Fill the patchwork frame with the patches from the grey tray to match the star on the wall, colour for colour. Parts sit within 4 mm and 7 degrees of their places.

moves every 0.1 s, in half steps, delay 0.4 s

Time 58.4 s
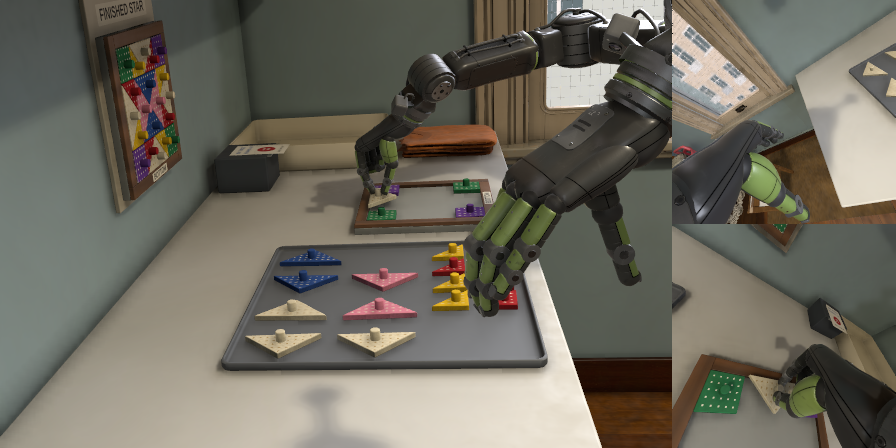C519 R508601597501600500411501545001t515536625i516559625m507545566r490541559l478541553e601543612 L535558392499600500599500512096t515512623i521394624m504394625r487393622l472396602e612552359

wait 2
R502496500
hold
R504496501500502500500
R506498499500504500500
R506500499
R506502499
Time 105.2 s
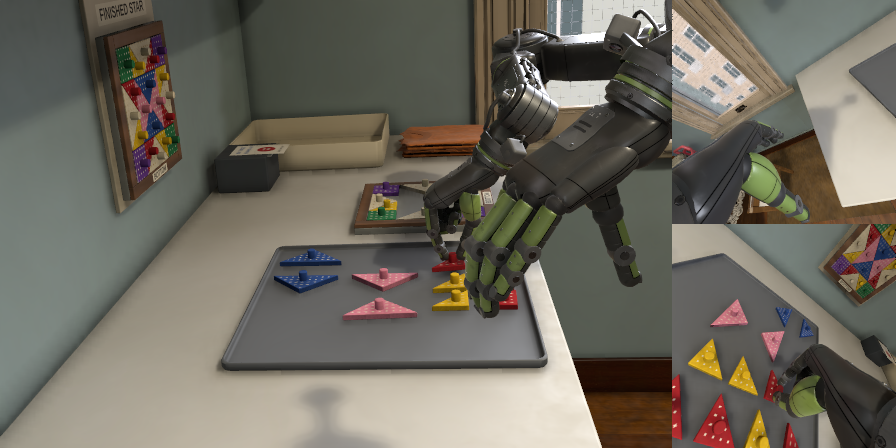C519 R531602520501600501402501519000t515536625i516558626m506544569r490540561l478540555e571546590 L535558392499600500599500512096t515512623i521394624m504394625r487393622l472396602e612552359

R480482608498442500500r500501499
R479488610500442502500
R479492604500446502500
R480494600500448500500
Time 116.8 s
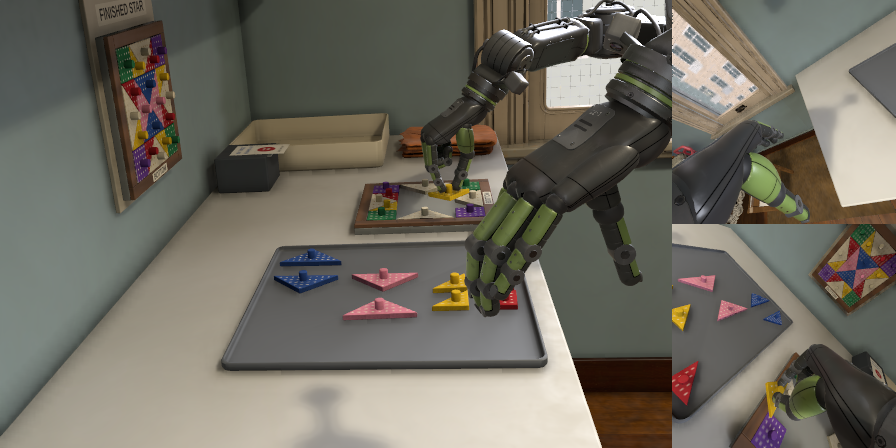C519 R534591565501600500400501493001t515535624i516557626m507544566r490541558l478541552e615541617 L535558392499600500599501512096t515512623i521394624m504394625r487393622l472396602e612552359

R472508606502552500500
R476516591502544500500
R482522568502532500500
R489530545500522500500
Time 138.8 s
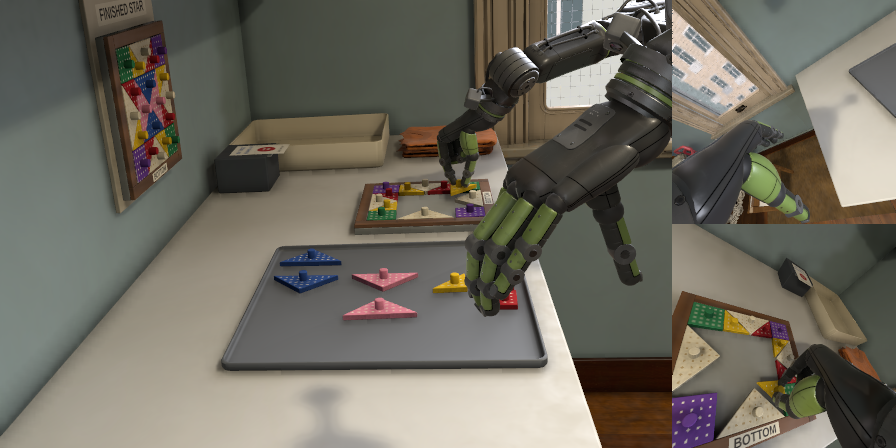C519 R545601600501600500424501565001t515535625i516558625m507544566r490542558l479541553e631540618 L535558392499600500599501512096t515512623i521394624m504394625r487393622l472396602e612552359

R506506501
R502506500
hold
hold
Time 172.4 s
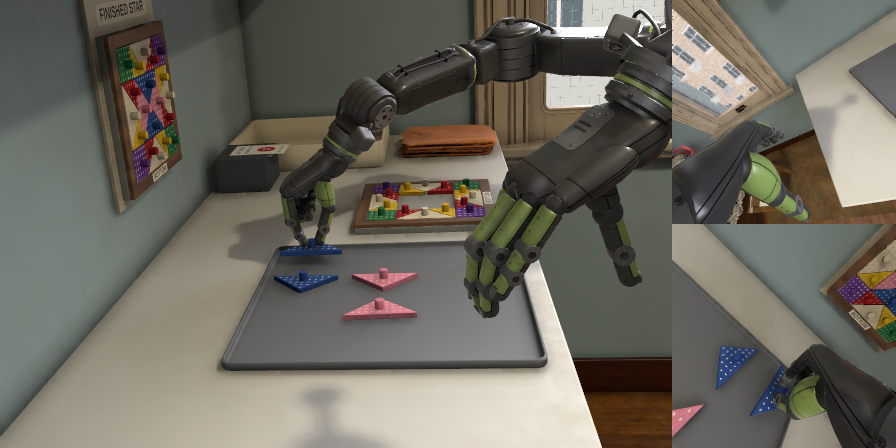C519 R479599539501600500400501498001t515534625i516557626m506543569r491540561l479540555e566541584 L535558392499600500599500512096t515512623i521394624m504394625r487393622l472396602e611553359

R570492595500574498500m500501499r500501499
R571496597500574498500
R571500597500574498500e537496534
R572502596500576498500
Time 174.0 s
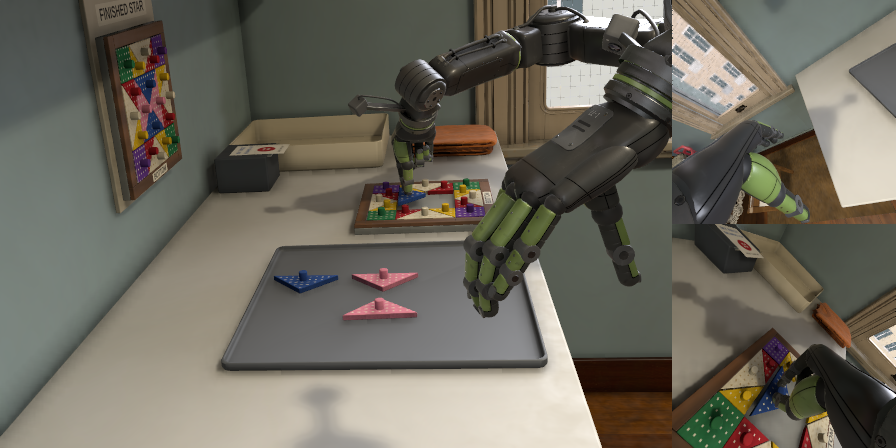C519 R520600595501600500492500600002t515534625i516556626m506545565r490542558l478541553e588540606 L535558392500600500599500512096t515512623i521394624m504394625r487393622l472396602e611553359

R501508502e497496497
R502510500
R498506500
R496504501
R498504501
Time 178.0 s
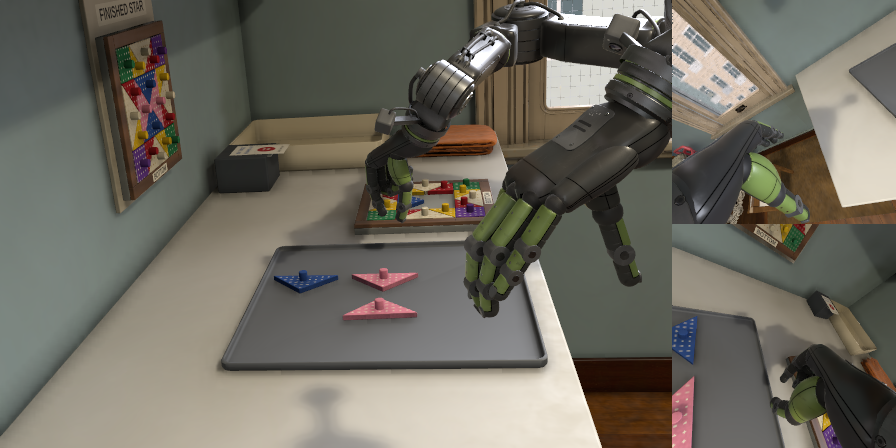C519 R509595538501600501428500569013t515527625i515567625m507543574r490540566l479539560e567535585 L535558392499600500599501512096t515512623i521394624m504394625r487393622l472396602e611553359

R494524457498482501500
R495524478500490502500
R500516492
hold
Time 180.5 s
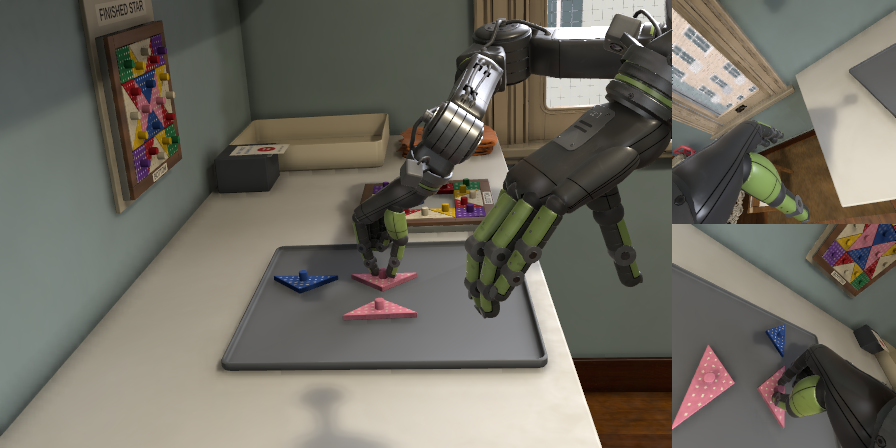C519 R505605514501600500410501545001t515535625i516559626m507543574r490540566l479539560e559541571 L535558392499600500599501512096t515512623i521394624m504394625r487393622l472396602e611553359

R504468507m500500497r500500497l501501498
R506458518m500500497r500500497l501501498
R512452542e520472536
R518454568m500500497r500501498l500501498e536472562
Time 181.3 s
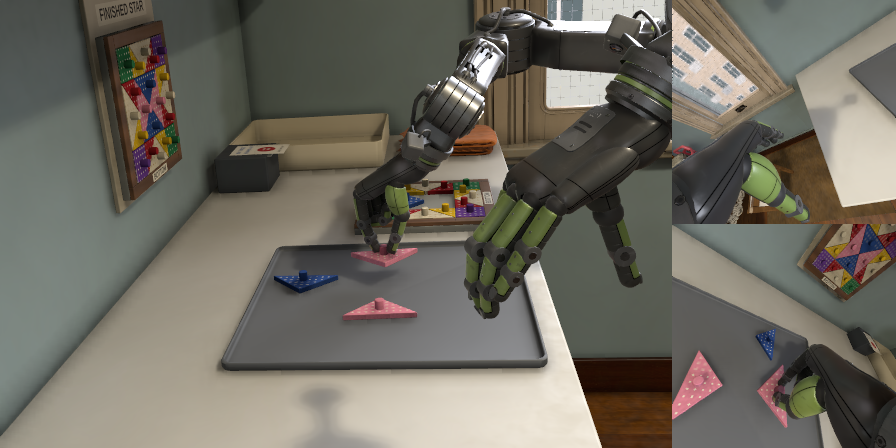C519 R507595520501600500410501545001t515535624i516558626m507544567r490540559l479541554e564535580 L535558392500600500599500512096t515512623i521394624m504394625r487393622l472396602e611553359

R534494623
R536498624
R536500622
R536504624
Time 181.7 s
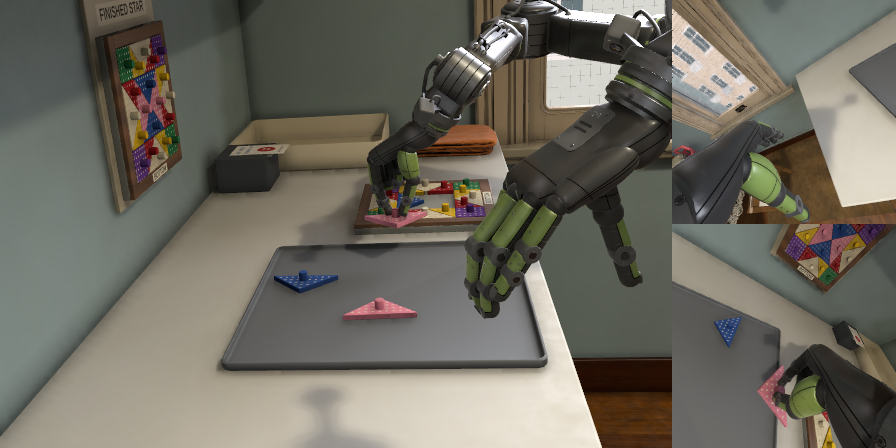C519 R514591545501600500410501545001t515535624i516558626m507544565r490541558l479541553e581535600 L535558392499600500599501512096t515512623i521394624m504394625r487393622l472396602e611553359

R536506624
R535510620
R529516602
R522522577502502500500
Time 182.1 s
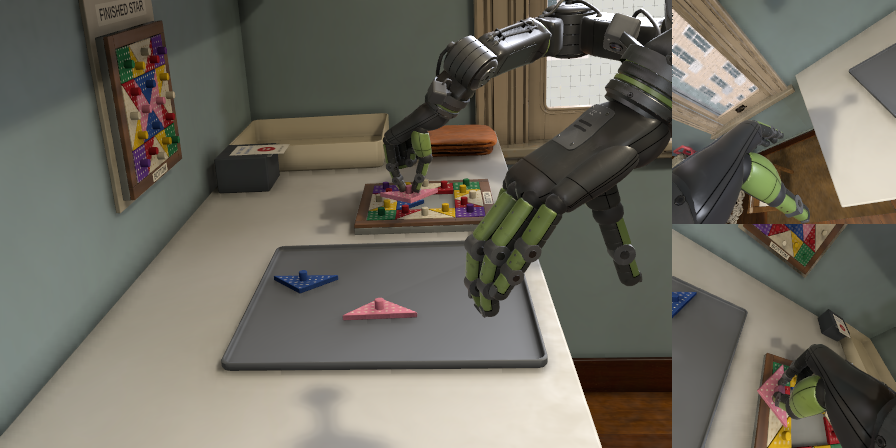C519 R521591572501600499410501544001t515535624i516558626m507544565r490541558l479541553e604540613 L535558392499600500599501512096t515512623i521394624m504394625r487393622l472396602e611553359

R515530549
R508534527
R503520511
R501506502
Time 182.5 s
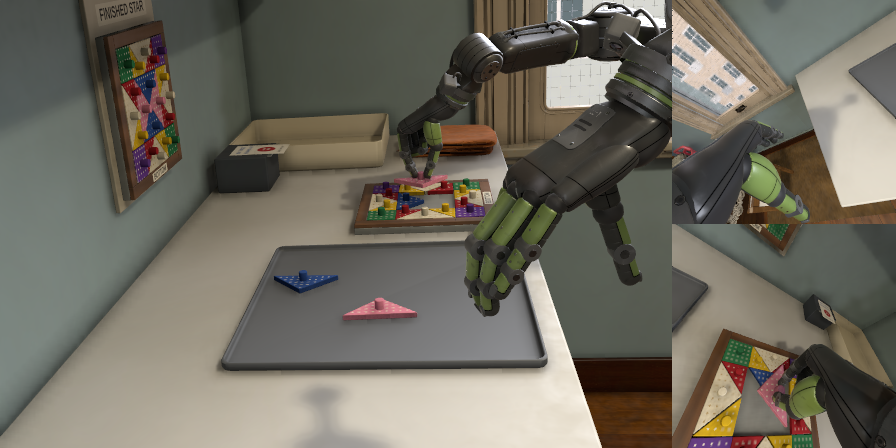C519 R527594594501600499410501544001t515535624i516558626m507544565r490541558l479541553e618542617 L535558392499600500599501512096t515512623i521394624m504394625r487393622l472396602e611553359

hold
Rt502507498r500501500
hold
hold
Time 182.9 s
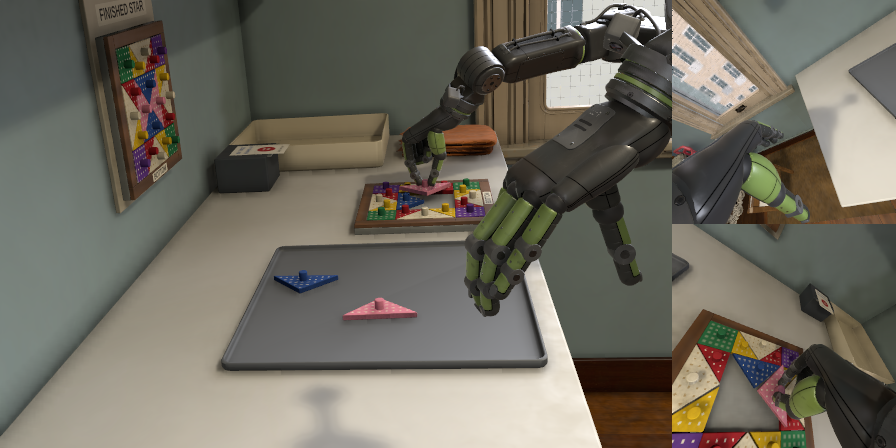C519 R529600602501600500411501545001t515535624i516558626m507544565r490541558l479541553e622543618 L535558392499600500599501512096t515512623i521394624m504394625r487393622l472396602e611553359

R501496496
hold
R501498496
hold
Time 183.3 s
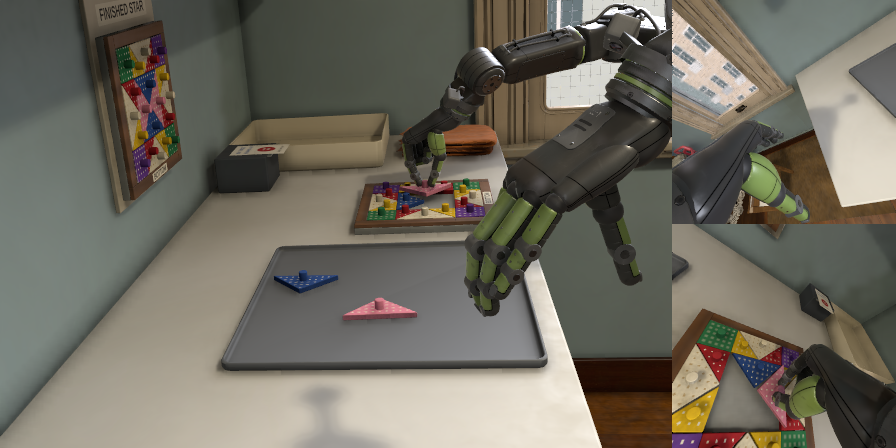C519 R529600602501600500411501545001t516535624i516558626m507544565r490542558l479541553e622543618 L535558392499600500599501512096t515512623i521394624m504394625r487393622l472396602e611553359

hold
hold
R502498500500504500500
R502500500500508500500
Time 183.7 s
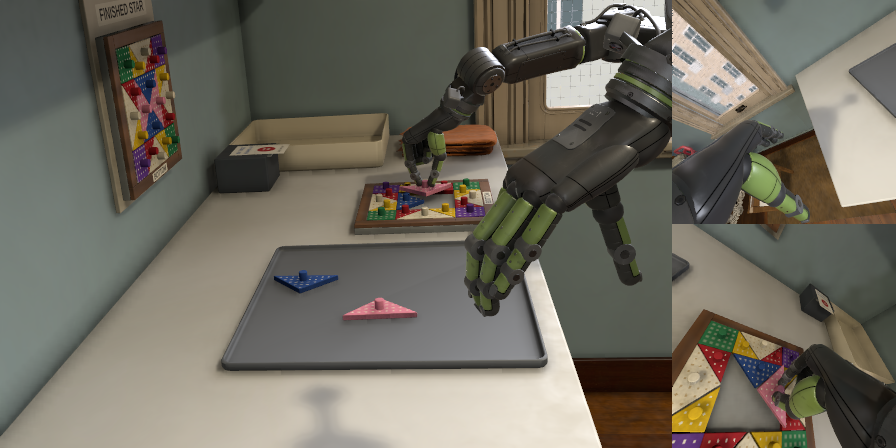C519 R529600602501600500411501545001t516535624i516558626m507544565r490542558l479541553e622543618 L535558392499600500599501512096t515512623i521394624m504394625r487393622l472396602e611553359

R502502499500506500500
R502504499
R502506499
R500508500
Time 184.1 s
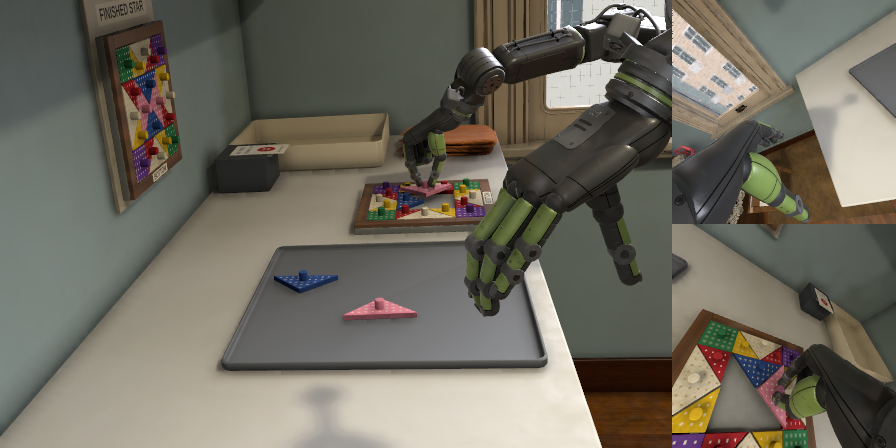C519 R530601602501600500412501548001t516535624i516558626m507544565r490542558l479541553e622543618 L535558392499600500599501512096t515512623i521394624m504394625r487393622l472396602e611553359

R500506502
R499502504
R499502504
R500506500
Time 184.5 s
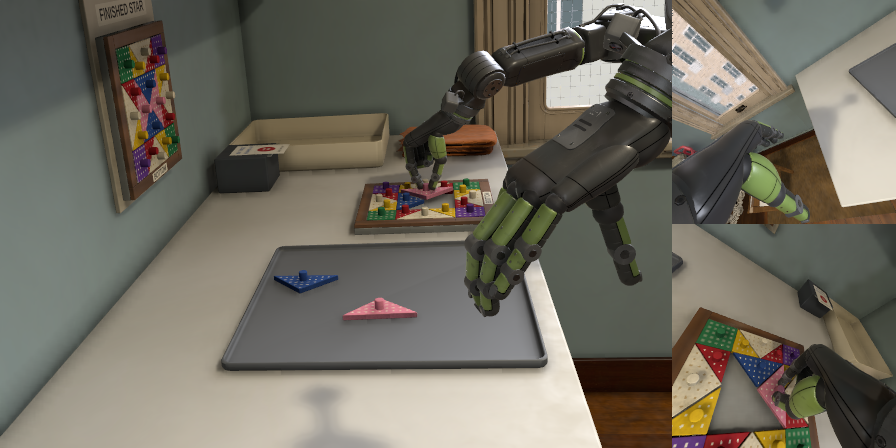C519 R530602602501600500413501549001t516535624i516558626m507544565r490542558l479541553e622543618 L535558392499600500599501512096t515512623i521394624m504394625r487393622l472396602e611553359

hold
hold
Rt501506499i501495499
Rt500502500i500498500
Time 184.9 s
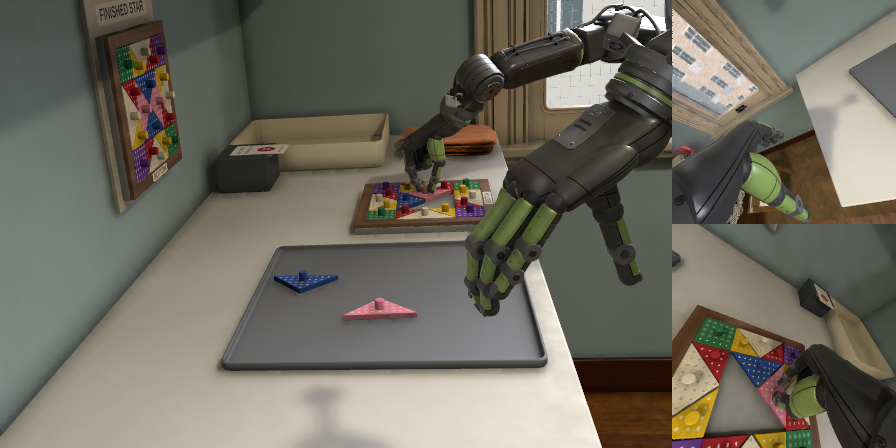C519 R529604602501600500413501549001t516535624i516558626m507544565r490542558l479541553e621543618 L535558392499600500599501512096t515512623i521394624m504394625r487393622l472396602e611553359

Rt500499500i500501500
Rt500497500i499503500
Rt500495499i499505499
Rt500491499i499509499m500500502r500500502l500498502
Rt500491500i499510500r500500504l500498503
Rt500493500m500500507l500499502
R500498500t500498500i500505500r499500503l500500502
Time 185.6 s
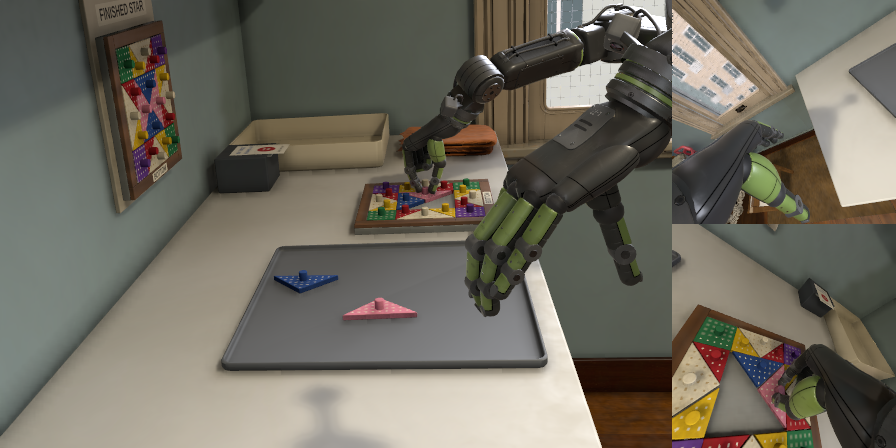C519 R529604602501600500413501549003t515533625i516560626m507544565r490542558l479541553e621543618 L535558392499600500599501512096t515512623i521394624m504394625r487393622l472396602e611553359

R500490500t500502500m499500505
R500478500i500502500r500500502l500500502
R500466492i500498500m500500502r500500502
R498464481500498500500i500496500m500500501l500500502
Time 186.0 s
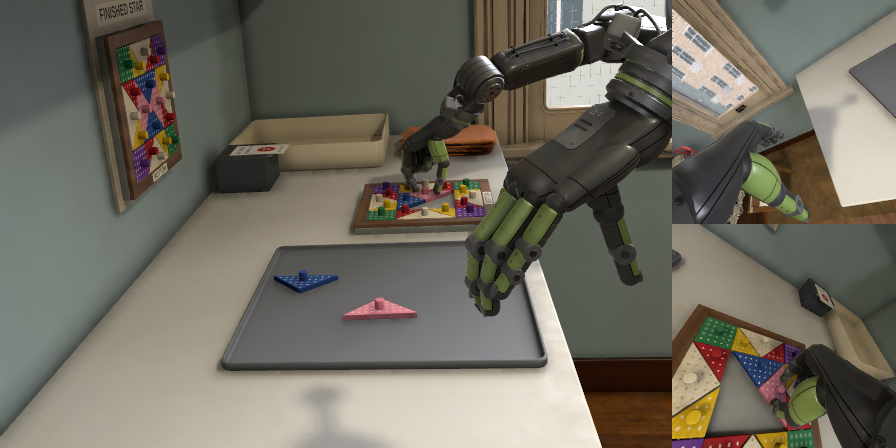C519 R529604602501600500413501548017t515524624i515569625m507543571r490542562l478540556e621543618 L535558392499600500599501512096t515512623i521394624m504394625r487393622l472396602e611553359

R491472459500494500500r500499501
R485484435500490500500r500499501
R477488408500488500500l501500501
R474488387500484500500r500499501e430484483 Le500502500
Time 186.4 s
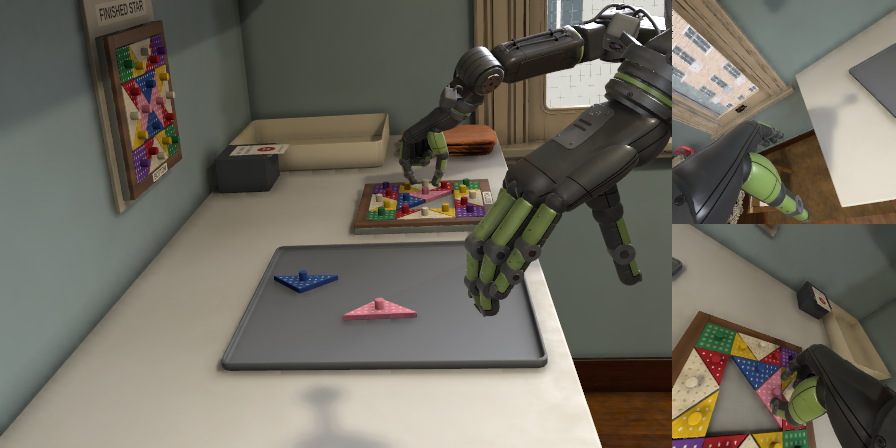C519 R529599601501600500412501548015t515526624i515570625m506543574r490542564l478540558e621543618 L535558392499600500599501512096t515512623i521394624m504394625r487393622l472396602e611553359

R472490378500482500500e421480477
R472488376500482502500e417478470
R474492376500482500500
R474492378500482500500
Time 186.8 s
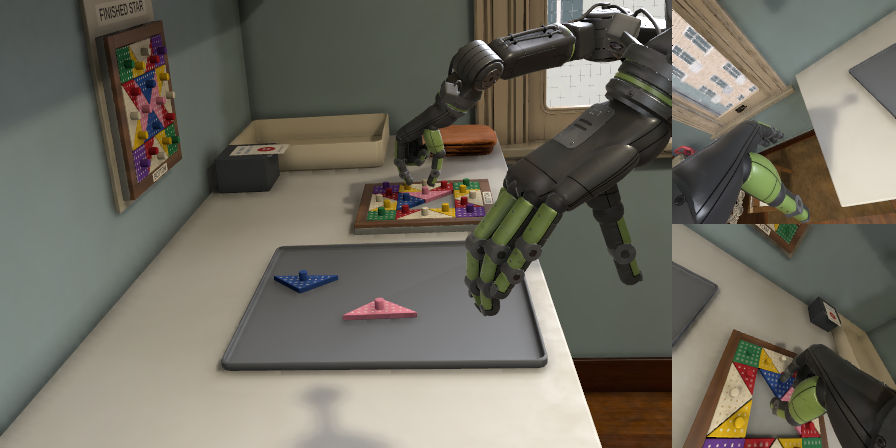C519 R524596582501600500408501539014t515526624i515567625m506543574r490540566l479539559e610541615 L535558392499600500599501512096t515512623i521394624m504394625r487393622l472396602e611553359

R471496380500482500500
R471498380500482500500
R474500378498484500500e420486431
R474502378498484500500 Le502498499
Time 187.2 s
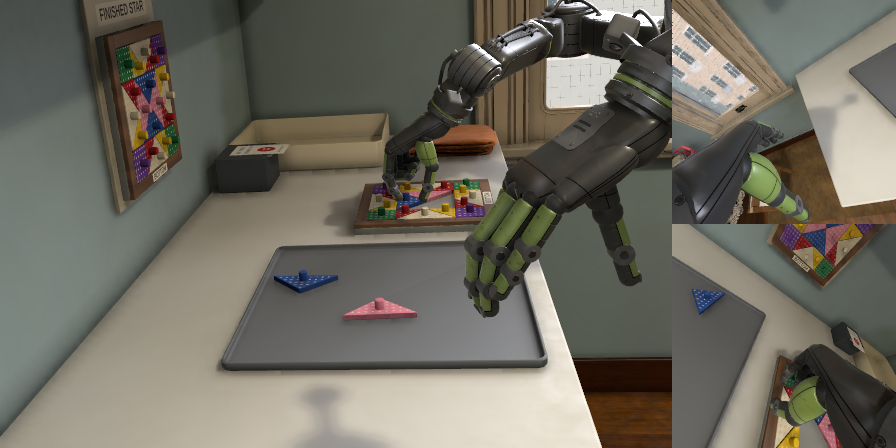C519 R518594554501600500404501526014t515526624i515567625m506543574r490540566l479539559e590537607 L535558392499600500599501512096t515512623i521394624m504394625r487393622l472396602e611553360

R473502380500482502500
R473504380500482502500
R473508380500482500500
R475508383500482502500
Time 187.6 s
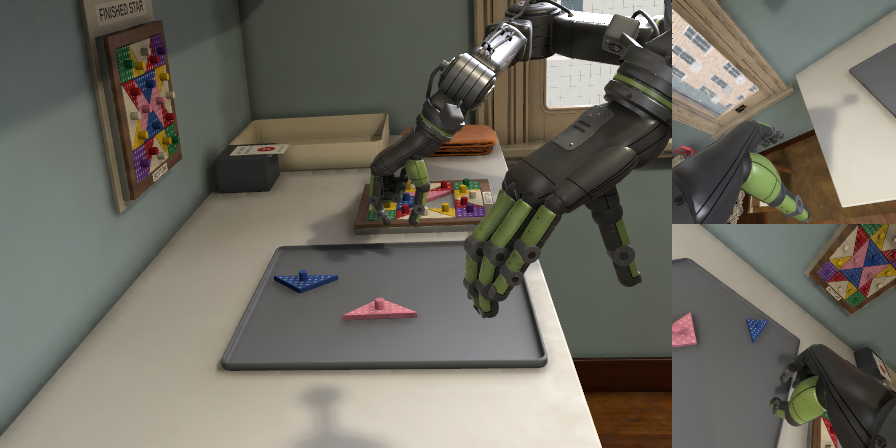C519 R511594528502600500401501514014t515526624i515567625m506543574r490540566l479539559e572534591 L535558392500600500599500512096t515512623i521394624m504394625r487393622l472396602e611554360

R479512400500486502500
R483516426500490502500e476510439
R490522454498492501500e484510455
R495524476
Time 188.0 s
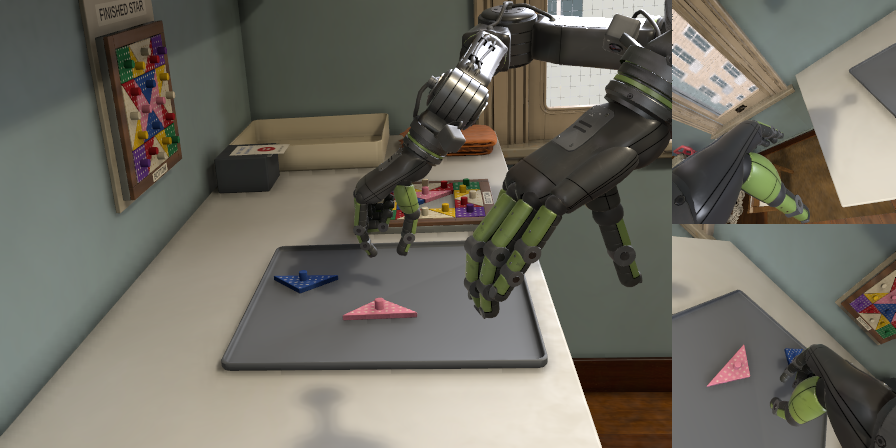C519 R505596501501600501400501500014t515526624i515567625m506543574r490540566l479539559e559536571 L535558392500600500599500512096t515512623i521394624m504394625r487393622l472396602e611553359

R498516491
hold
R501498502500500500500
hold
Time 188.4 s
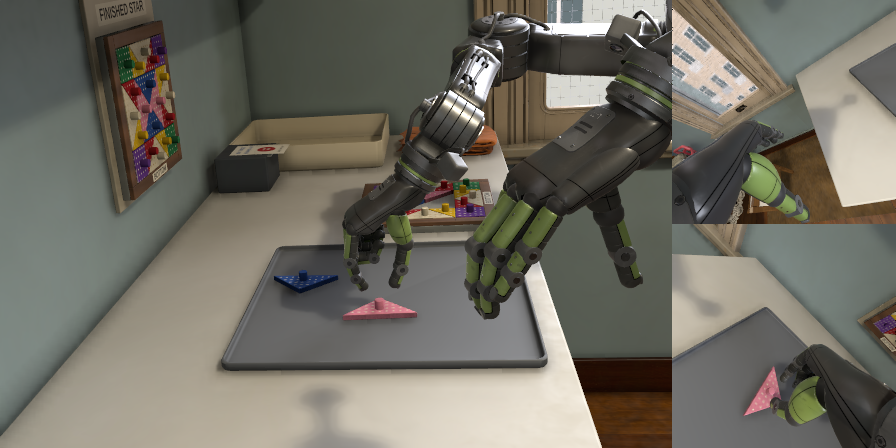C519 R502601489501600501400501494014t515526624i515567625m506543574r490540566l479539559e555537562 L535558392499600500599500512096t515512623i521394624m504394625r487393622l472396602e611553359

R501498502t500505500i500497500
R501508502
R503516503i500497500
R501516502t500504500i500497500
R501510502t500504500i500497500
R501504502i500497500
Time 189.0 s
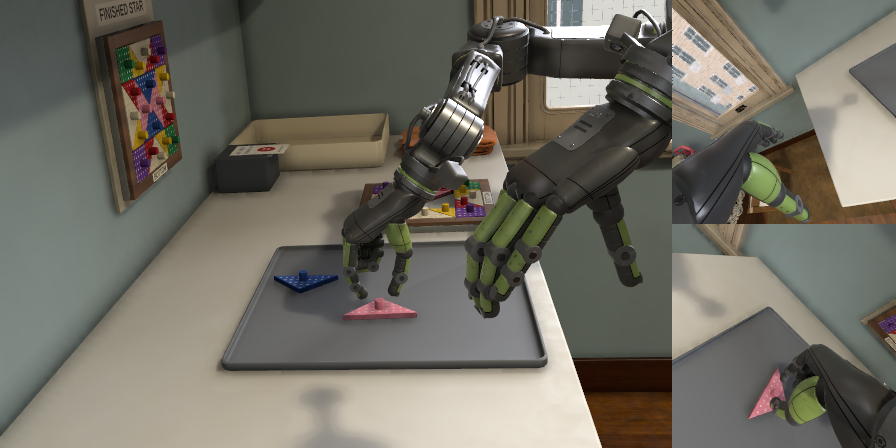C519 R502602488500600500400501494011t515529624i515566625m506543574r490540566l479539559e555539560 L535558392499600500599501512096t515512623i521394624m504394625r487393622l472396602e611553359

Rt499504500i500496500
Rt499504500
Rt499504500i500496500
R501496502t500502499i500498499
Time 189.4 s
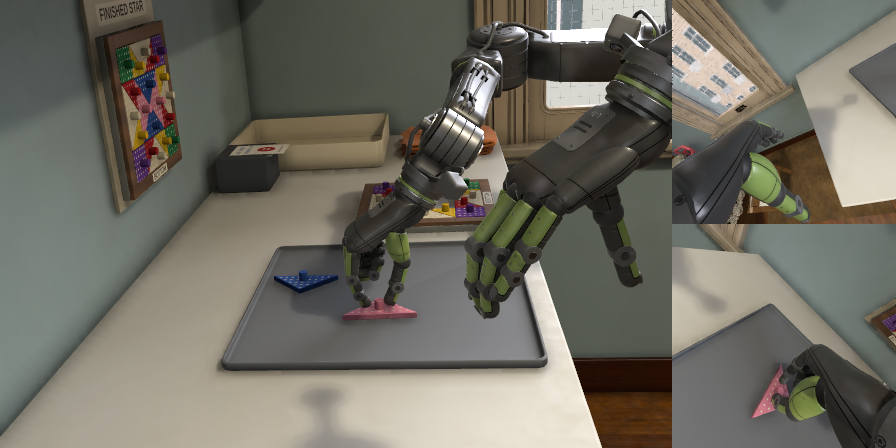C519 R502606488501600501400501494004t516534624i516562625m506543574r490540566l479539559e555541560 L535558392499600500599500512096t515512623i521394624m504394625r487393622l472396602e611553359

R501494502t501504498i501496498m500500498r500500497l500500498
R501488502t501506498i501494498m500500497
R501478502i501495499m500500497r500500497l500500497
R504468509m500500497r500500497
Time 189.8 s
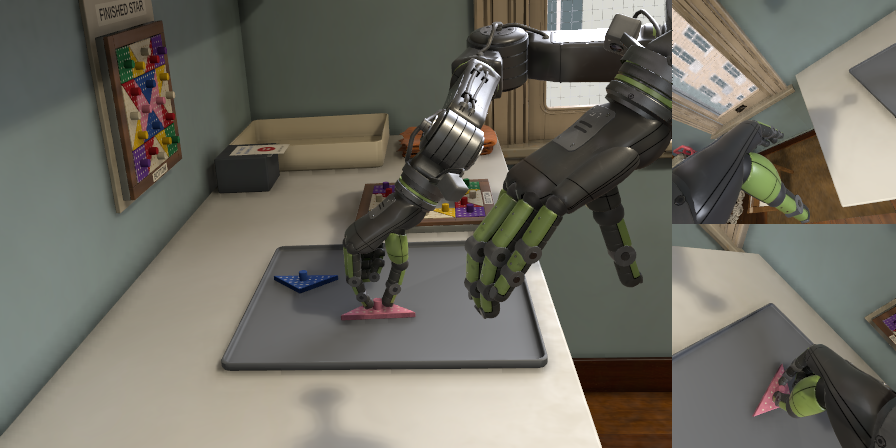C519 R502606488501600500400501494001t515536625i515560626m506543574r490540566l479539559e555541560 L535558392499600500599501512096t515512623i521394624m504394625r487393622l472396602e611553359

R506458518m500500497l500501498
R511452540m500500497r500501498l500501498
R517454564e523472557
R525464592500502500500r500501499e536476579
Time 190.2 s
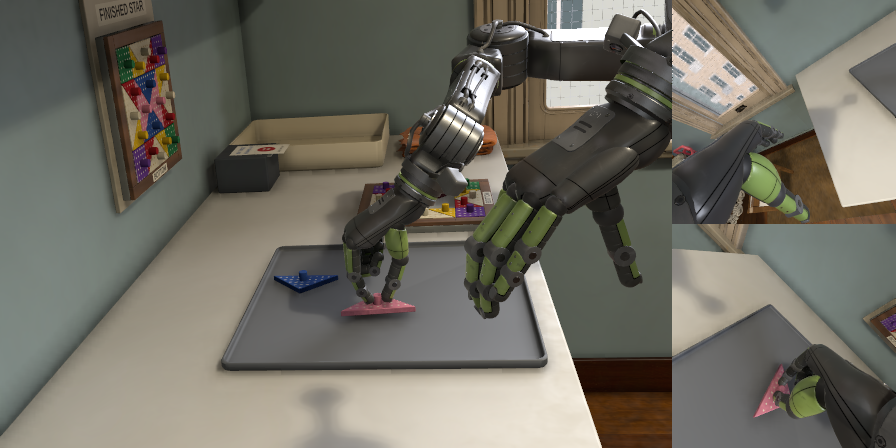C519 R502603489501600501400501494000t515537624i516559625m506544571r490540563l478540557e555539561 L535558392499600500599500512096t515512623i521394624m504394625r487393622l472396602e611553359

R531480610e552490599
R531490619e562502601
R531492619500502500500i501494499m500500499r500501499e570506595
R531494619l501500499e577508589
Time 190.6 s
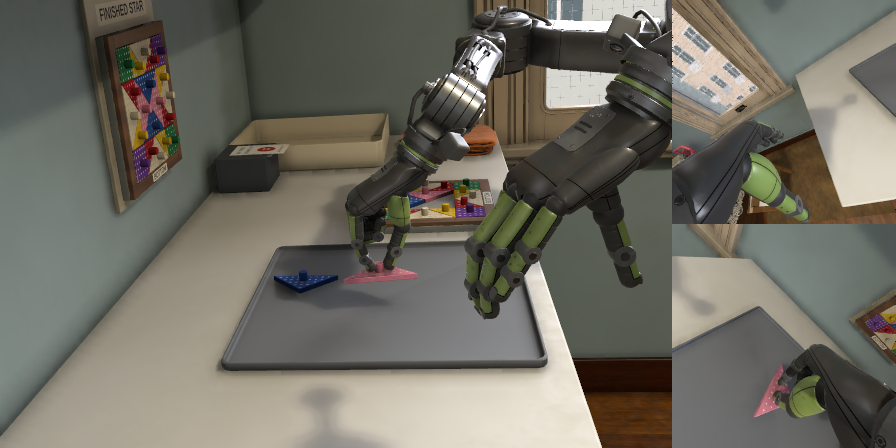C519 R504594497500600500400500494000t515537624i516560625m506544568r490541561l478541555e558535569 L535558392499600500599500512096t515512623i521394624m504394625r487393622l472396602e611553359

R533496619500502498500m500500499e585508582
R533496619500504498500t501506499i500494498e591510576
R531500617e593514566
R531504617500502500500
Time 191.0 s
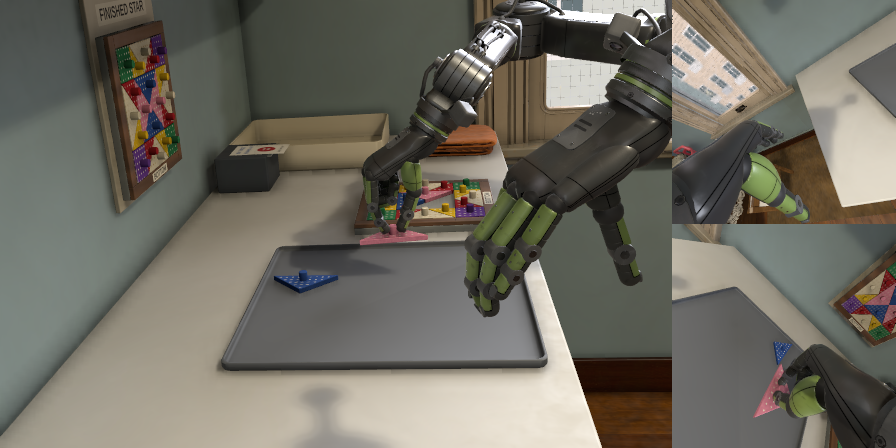C519 R512591525500600500400500496000t515537624i516559626m506544568r490542560l478541554e576534595 L535558392499600500599501512096t515512623i521394624m504394625r487393622l472396602e611553359

R531506619500502500500
R531506617500502498500
R530508614
R526516597500502500500
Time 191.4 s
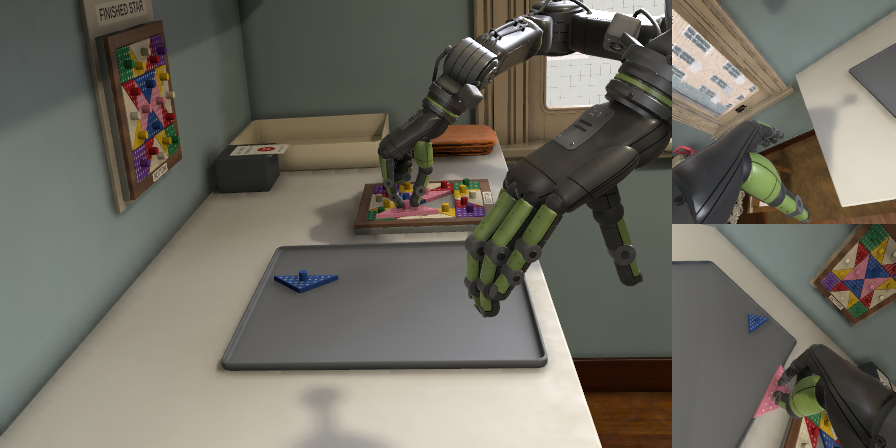C519 R518591551501600500400501498000t515536625i516559626m506544567r490542559l479541554e597538610 L535558392499600500599501512096t515512623i521394624m504394625r487393622l472396602e611553359

R521522573
R513530546502502500500t501507498m500500499r500500499
R506534524
R503522511
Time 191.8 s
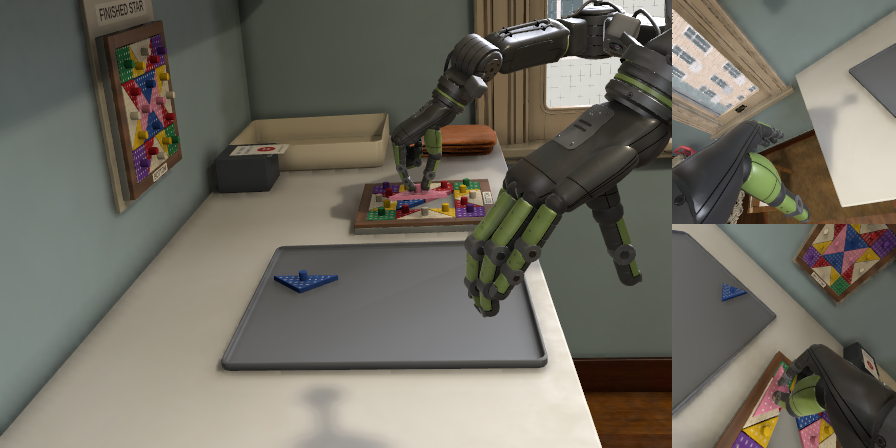C519 R525593576501600499400501499000t515537625i516559626m506544567r490542559l479541554e616542617 L535558392499600500599501512096t515512623i521394624m504394625r487393622l472396602e611553359

hold
hold
hold
R503498495
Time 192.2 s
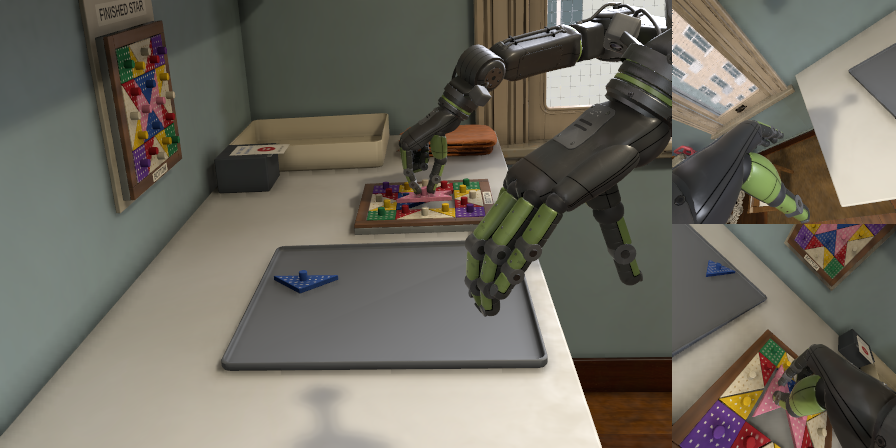C519 R528600585501600500400501500000t515537625i516559626m506544566r490542559l479541553e620542618 L535558392499600500599501512096t515512623i521394624m504394625r487393622l472396602e611553359

R504500493
R503502497
R502504499
R500506498
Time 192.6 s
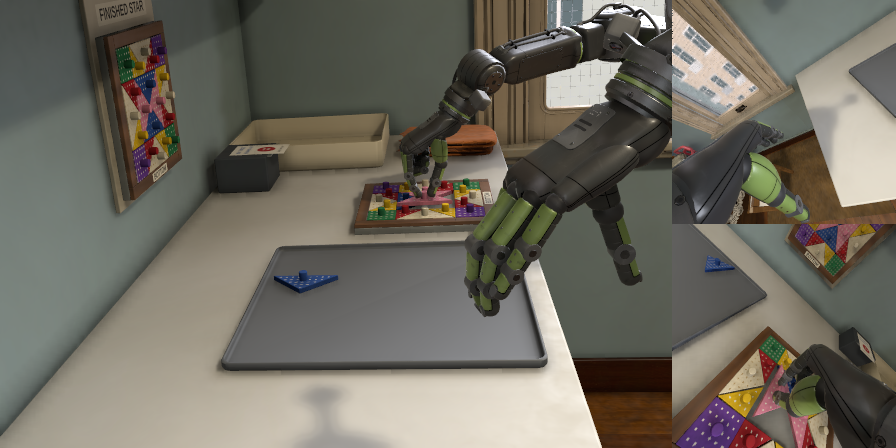C519 R528600585501600500400501500000t515537625i516559626m506544566r490542559l479541553e620542618 L535558392499600500599501512096t515512623i521394624m504394625r487393622l472396602e611553359

R500508498
R499506498
R499502496
R499502496
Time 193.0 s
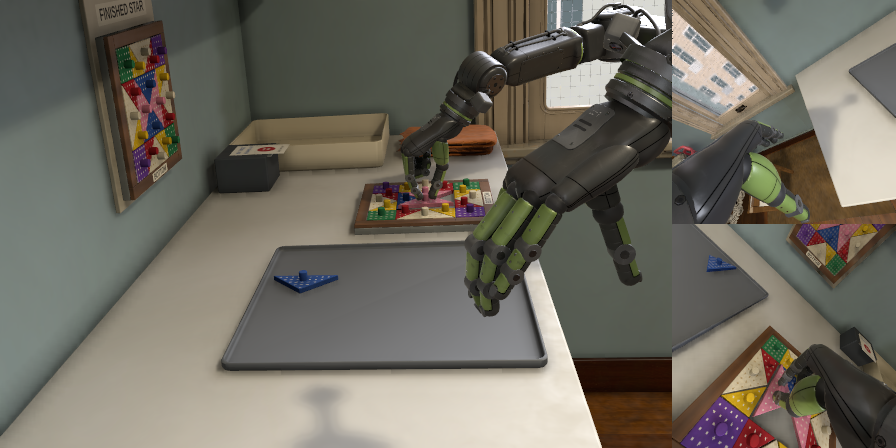C519 R528602585501600500400501500000t515537625i516559626m506544566r490542559l479541553e620543618 L535558392499600500599501512096t515512623i521394624m504394625r487393622l472396602e611553359

R500504498
R500504498
hold
hold
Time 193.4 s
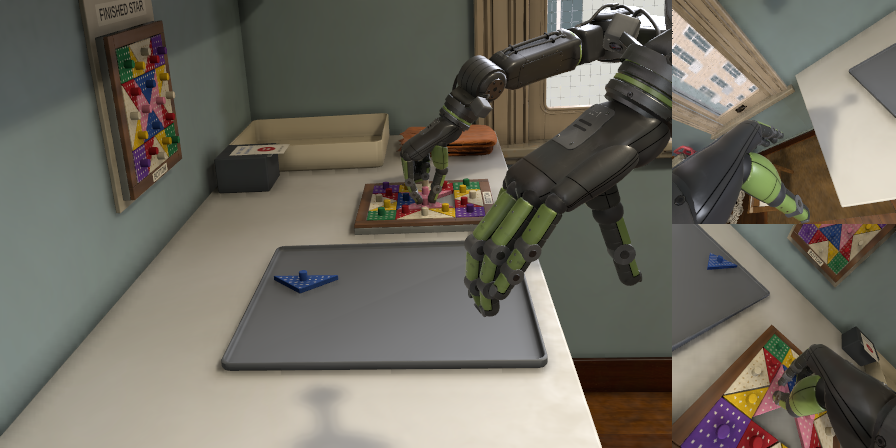C519 R528603584501600500400501500000t515537625i516559626m506544566r490542559l479541553e619543617 L535558392499600500599501512096t515512623i521394624m504394625r487393622l472396602e611553359

Rt501505498i500495498
Rt500502500i500498500
Rt500499500i500501500
Rt500497500i500503500
Rt500495500i499505500
Rt500489500i499509500m500499503r500499503l500499502
Rt500489500i499509500m500498504r500499505l500498503
Rt501490499i500507499m500498504
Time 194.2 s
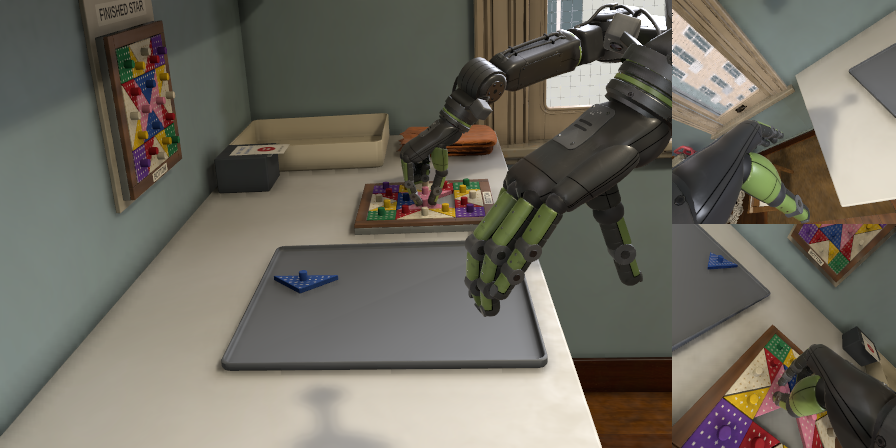C519 R528604584501600500400501500002t515535625i516560625m506544566r490542559l479541553e619543617 L535558392499600500599501512096t515512623i521394624m504394625r487393622l472396602e611553359

Ri500505500m500500502r500500504l501499502
Ri500503500m500500502l500500502
Rt500502500m500502504l500501503
Rt500508500i500496500m500501502r500500499l500501501
